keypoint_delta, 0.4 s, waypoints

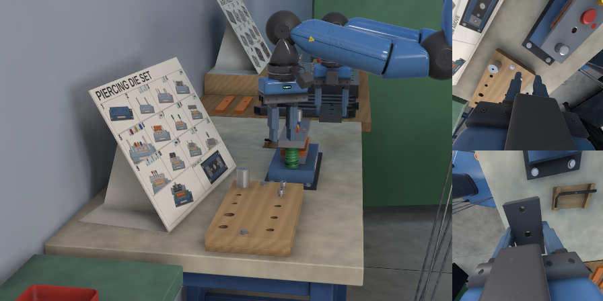R 277 417 1783, 0 100 0, -98 0 17, 58. L 117 381 1410, 0 100 0, 97 0 25, 28. Base. Camera 513, 0 28 96, 100 1 0

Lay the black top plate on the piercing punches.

R433438368489499502508499496 L500500500 B500500500
